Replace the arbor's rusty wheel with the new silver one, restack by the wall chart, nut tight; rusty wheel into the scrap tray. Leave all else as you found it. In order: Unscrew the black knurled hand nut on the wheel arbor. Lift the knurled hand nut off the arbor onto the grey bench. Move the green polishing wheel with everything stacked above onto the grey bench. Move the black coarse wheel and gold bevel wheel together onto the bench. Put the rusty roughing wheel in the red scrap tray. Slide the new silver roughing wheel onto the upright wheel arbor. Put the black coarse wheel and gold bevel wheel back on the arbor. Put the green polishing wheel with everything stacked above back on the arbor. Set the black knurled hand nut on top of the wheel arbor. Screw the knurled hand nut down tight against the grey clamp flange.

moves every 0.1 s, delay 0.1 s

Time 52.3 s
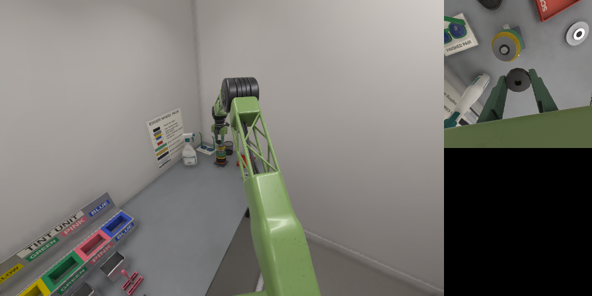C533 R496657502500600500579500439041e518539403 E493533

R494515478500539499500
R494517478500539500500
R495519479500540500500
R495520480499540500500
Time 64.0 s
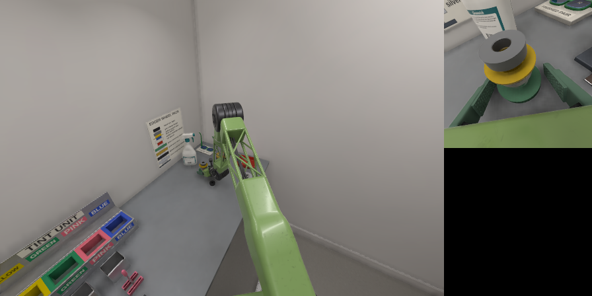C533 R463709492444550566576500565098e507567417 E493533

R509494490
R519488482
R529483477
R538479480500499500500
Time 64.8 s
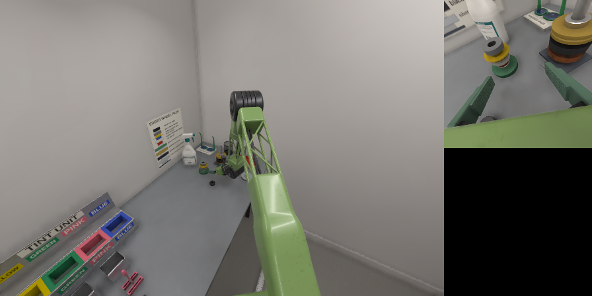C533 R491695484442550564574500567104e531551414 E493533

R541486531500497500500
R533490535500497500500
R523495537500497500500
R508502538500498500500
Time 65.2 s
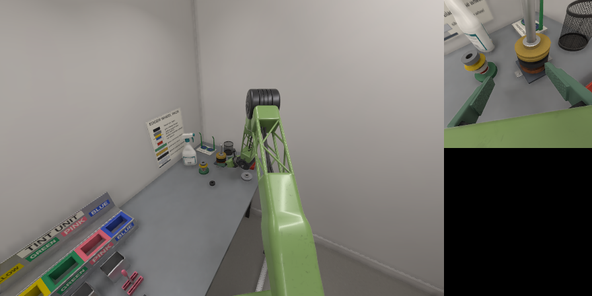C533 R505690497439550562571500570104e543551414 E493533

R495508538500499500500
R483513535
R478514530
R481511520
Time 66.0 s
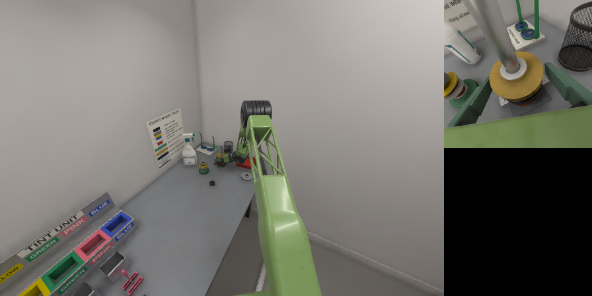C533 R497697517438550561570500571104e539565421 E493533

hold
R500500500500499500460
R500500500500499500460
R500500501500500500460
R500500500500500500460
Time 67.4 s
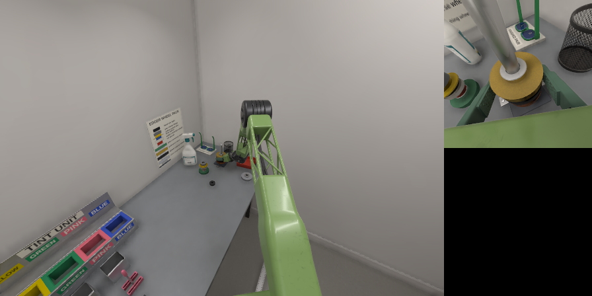C533 R497694517438550560570500572082e539563420 E493533

R501463500
R501456500
R500454500
R500455500
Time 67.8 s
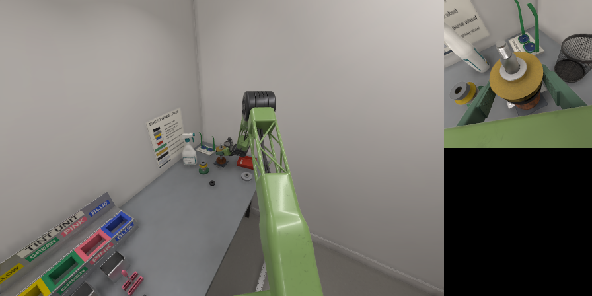C533 R497679518438550560570500572082e540554416 E493533

R500455499
R500455499
R500458499
R502467493
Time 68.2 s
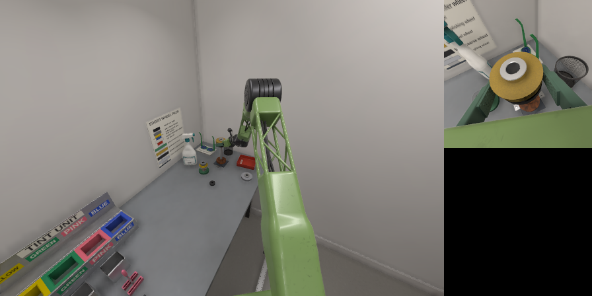C533 R497658517438550560570500572082e540537405 E493533

R504477485
R506489473
R508500463
R509513458
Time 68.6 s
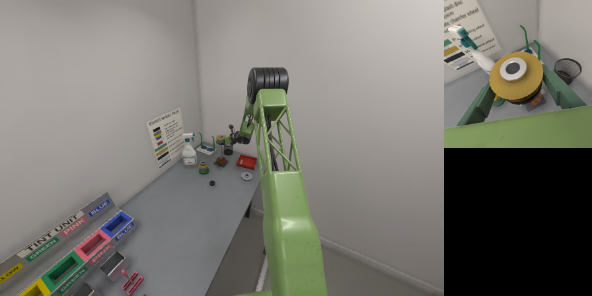C533 R499652508438550560570500572082e541530400 E493533

R509524459
R507536465
R505545472
R504550477
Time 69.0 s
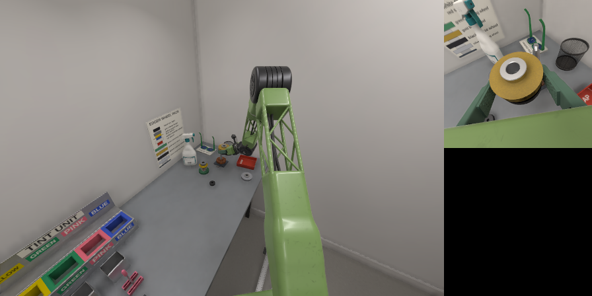C533 R503667491438550560570500572082e544532401 E493533

R505550479
R505549479
R505549479
R504548482
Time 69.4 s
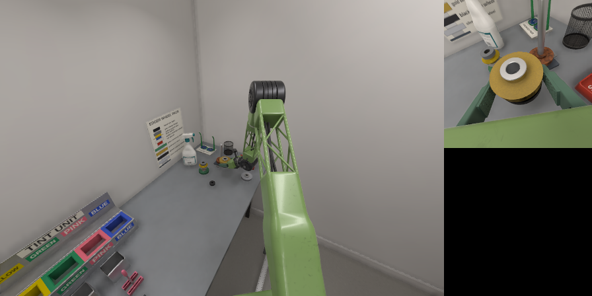C533 R505689481438550560570500572082e545546411 E493533

R503546485
R502537490
R502527495
R501517498
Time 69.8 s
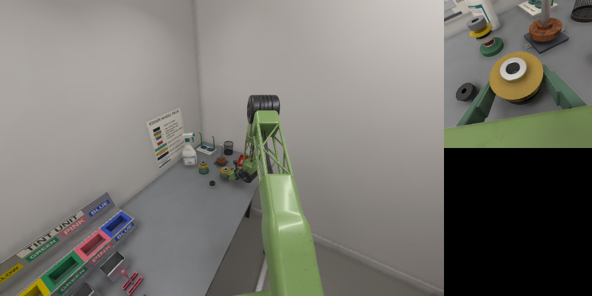C533 R506706477438550560570500572082e546561419 E493533

R500509499
R500503499
hold
hold
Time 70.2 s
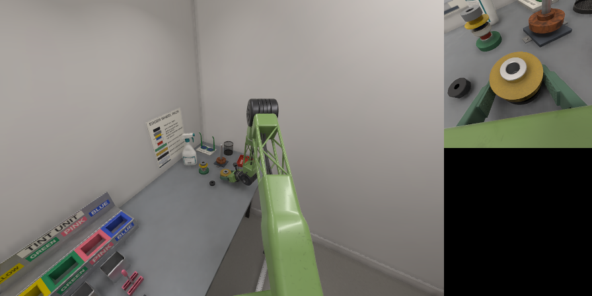C533 R506709477438550560570500572082e546563421 E493533

R500501500500500500516
R500500501
hold
hold
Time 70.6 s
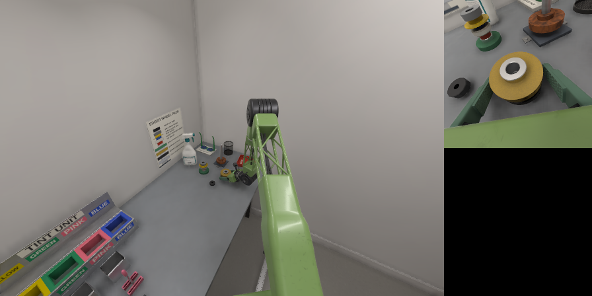C533 R506709477438550560570500572098e546563421 E493533

R499500500
hold
hold
hold
R504496497
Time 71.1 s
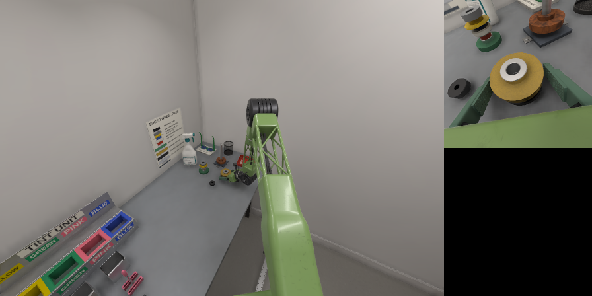C533 R506708477438550560570500572098e545563420 E493533

R507491493
R513482488
R517475485
R517469489
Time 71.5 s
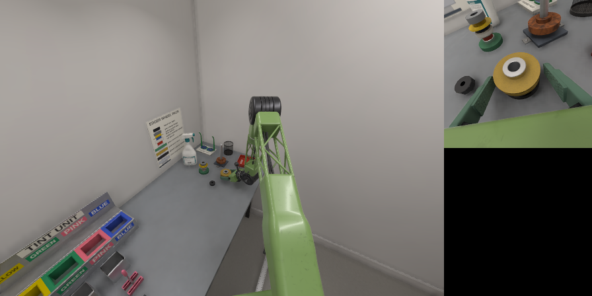C533 R509704474438550560570500572098e549558418 E493533

R512469498
R505468511
R500468523500500500460
R495473533500500500460
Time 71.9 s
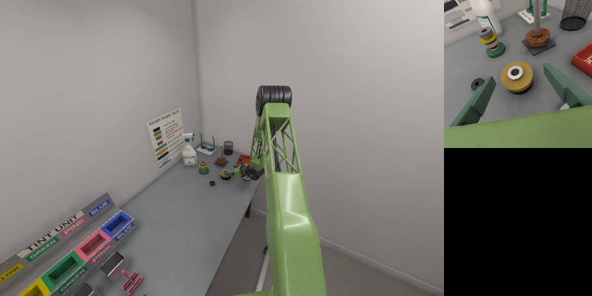C533 R514689475438550560570500572098e553543410 E493533

R491481538500500500461
R490494540
R491506539
R491520539
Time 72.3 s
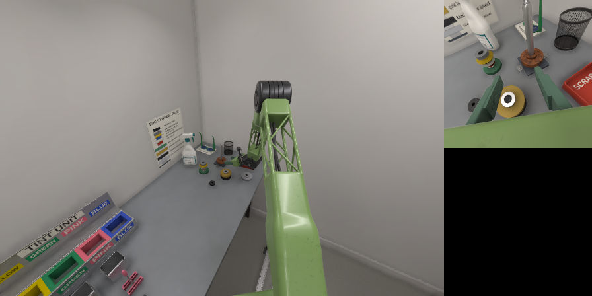C533 R511683491438550560569500572056e549545411 E493533

R490529539
R485530539
R480527536
R477521531
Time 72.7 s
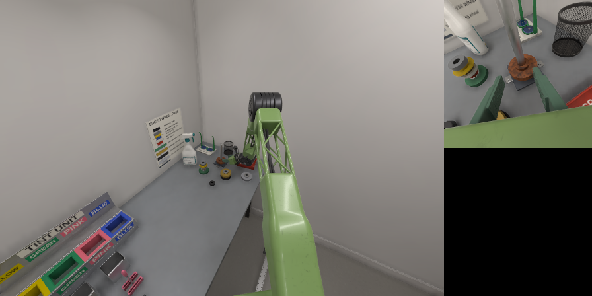C533 R506693506437550560569501572056e546557418 E493533

R479515525
R484509516
R490505510
R495503505
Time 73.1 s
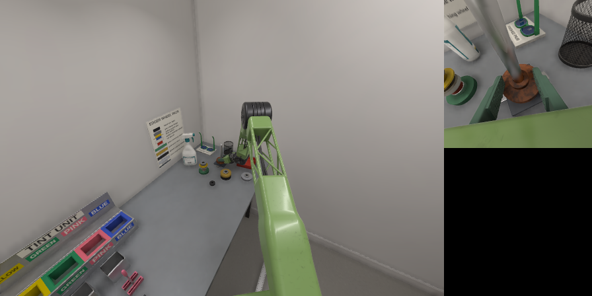C533 R497700518438550560569500572056e539568423 E493533

hold
hold
hold
R500501500500500500490
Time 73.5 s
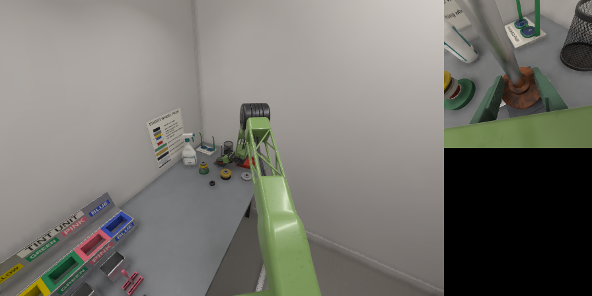C533 R496700519438550560570500572056e538568423 E493533

R500501500500500500490
R500500500500500500460
R500500500500500500460
R500500500500500500460
R500500500500500500460
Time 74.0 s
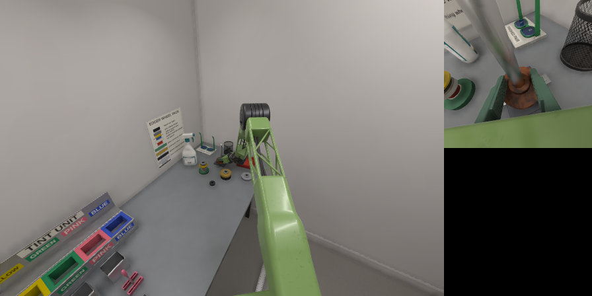C533 R496700519438550560570500572046e538569423 E493533

hold
hold
R500500500500500500460
hold
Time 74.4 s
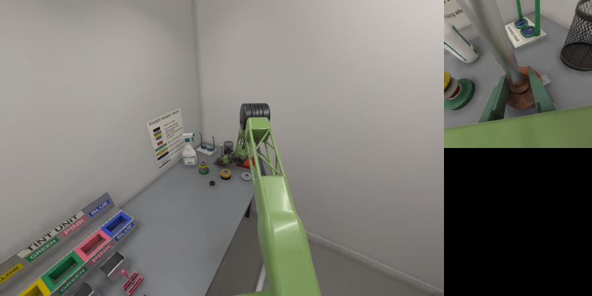C533 R496700519438550560570500572038e538569423 E493533

hold
hold
hold
hold
R500494500
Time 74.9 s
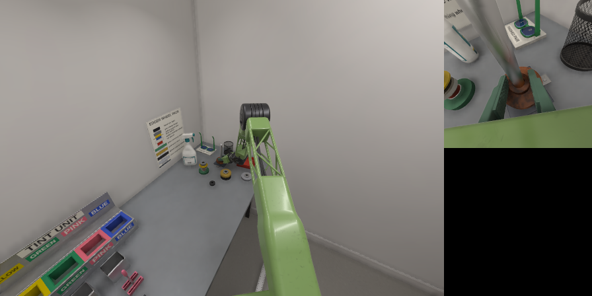C533 R496700519438550560570500572038e538569423 E493533

R500487500
R500473500
R500463500
R501455499
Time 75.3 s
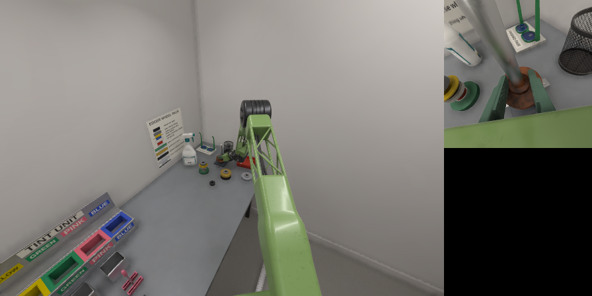C533 R496691518438550560570500572038e538561419 E493533

R501453500
R500453499
R500453499
R500453499
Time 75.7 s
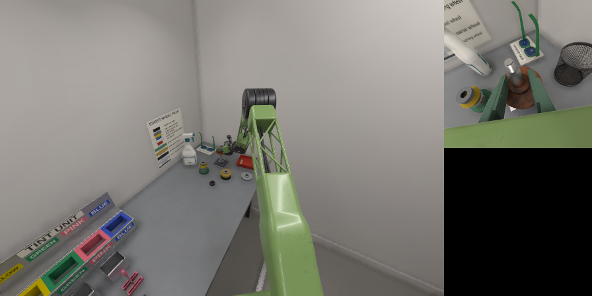C533 R496674518438550560570500572038e539550413 E493533

R501454499
R501457499
R503460499
R510471499500499500500
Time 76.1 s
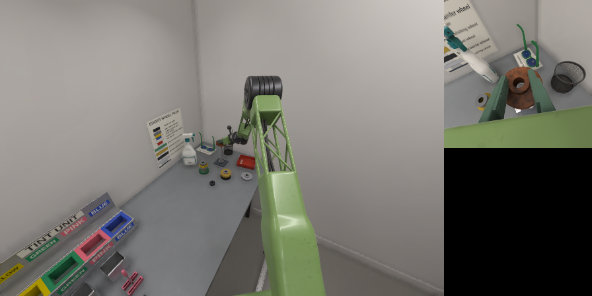C533 R496653518438550560570500572038e540535404 E493533

R517485500500498500500
R528497500500496500500
R536505499500495500500
R539518499500495501500
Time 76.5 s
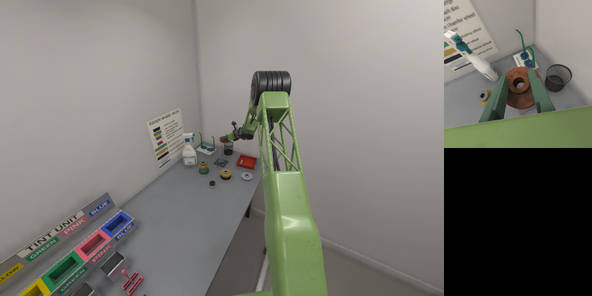C533 R508650518435550557566500575038e548534403 E493533

R537529499500496500500
R536536499500496500500
R535537498500496500500
R535539498500496500500
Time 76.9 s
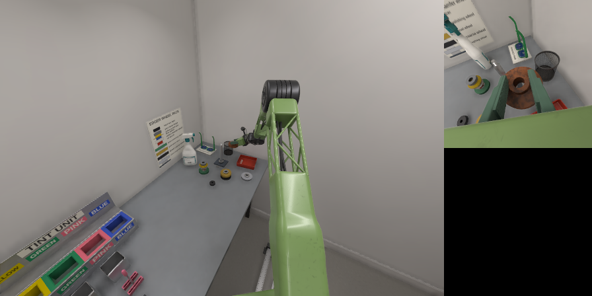C533 R522663518432550553561500579038e557542408 E493533

R535539498500496500500
R535538498500496500500
R535538499500496500500
R533535499500496500500
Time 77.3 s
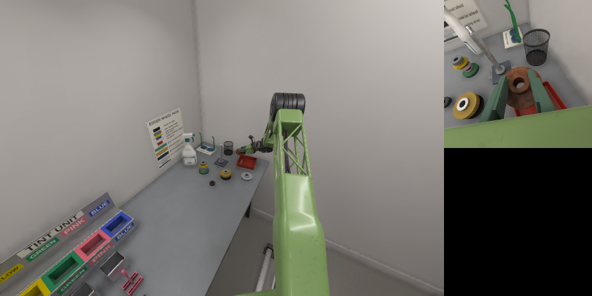C533 R539682517428550548556500583038e573559416 E493533

R528530499500496500500
R520522499
R512513499501499500500
R506505499
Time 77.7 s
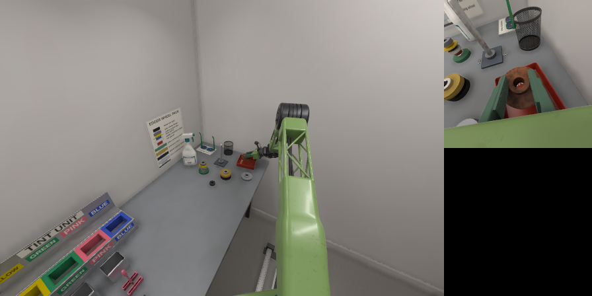C533 R548692517426550545552500585038e580568419 E493533

R502501500500500500500
hold
hold
R500504500
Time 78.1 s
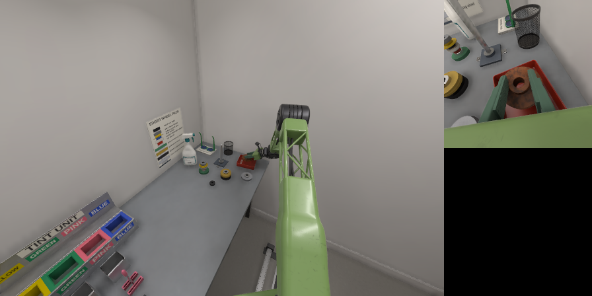C533 R549693517426550545552500585038e581569420 E493533

R500509500
R500516500
R500520500
R500521500
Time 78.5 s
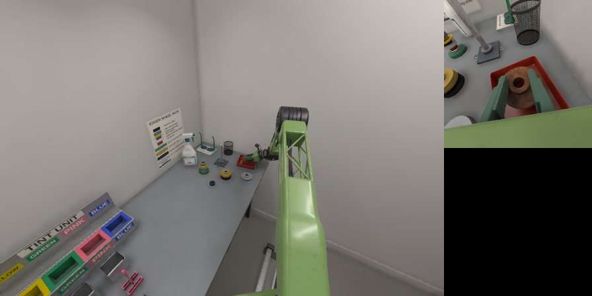C533 R549699517426550545552500585038e581574422 E493533

R500517500
R500510500
R500506499
R500503499
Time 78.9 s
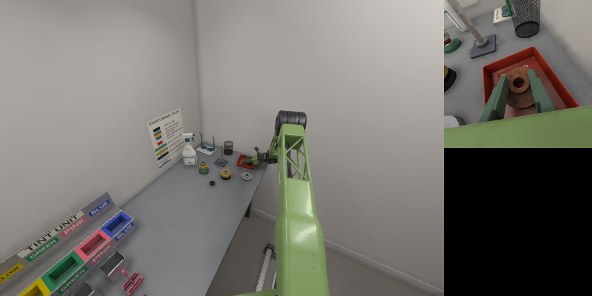C533 R549705517426550545552500585038e582578423 E493533

hold
hold
R500500500500500500515
hold
hold
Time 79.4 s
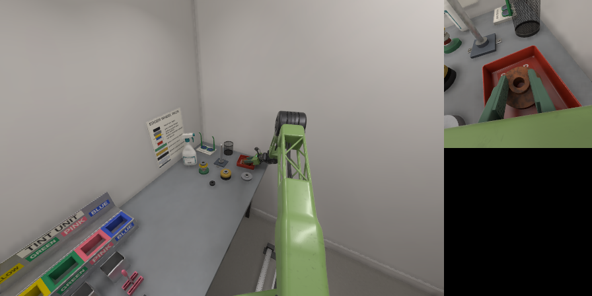C533 R549705516426550545552500585047e582578423 E493533

R500500500
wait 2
R504496498
R509490494
R517481485
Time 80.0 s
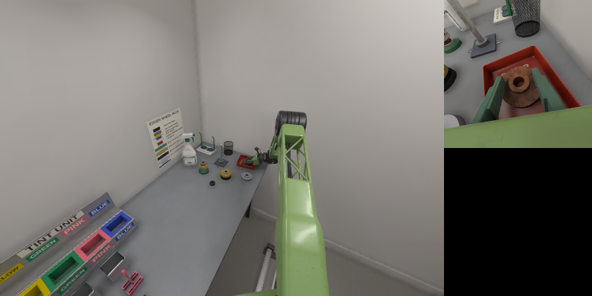C533 R550704516426550545552500585053e583576422 E493533

R521476477500501500500
R520478468500503500500
R515485461500504500500
R507494454500505500500
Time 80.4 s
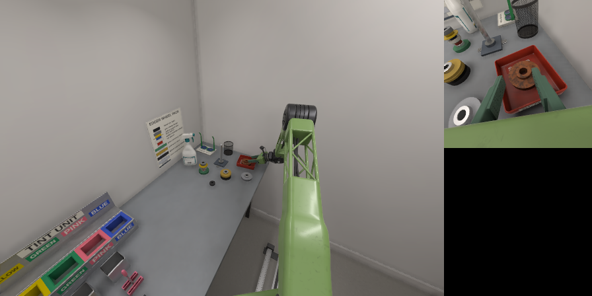C533 R558695507427550547554500584053e588566417 E493533

R500501449500506500540
R495506448499507500540
R493508449499507500540
R493508452500506500540
